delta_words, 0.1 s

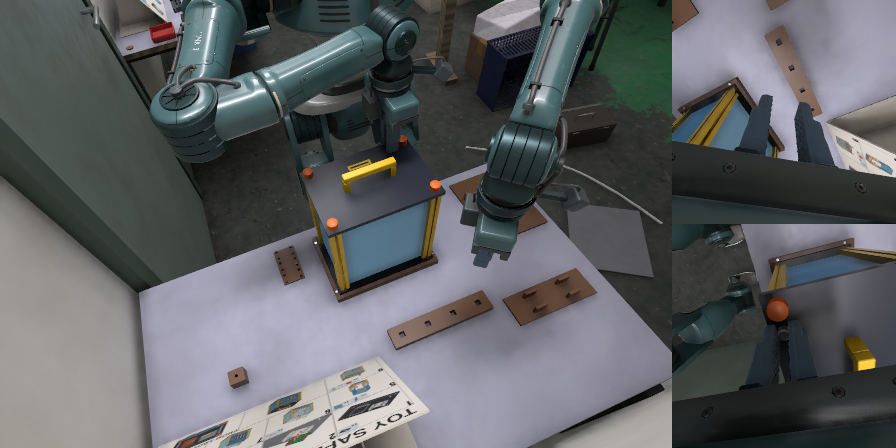R 48 518 547, 0 100 0, 36 0 -93, 10. L 174 545 320, 0 100 0, -33 0 -95, 24. Base. Camera 768, -8 81 58, 100 10 0

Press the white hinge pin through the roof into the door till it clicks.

R down 2 tipaway 0 close 10 L up 1 B500500500
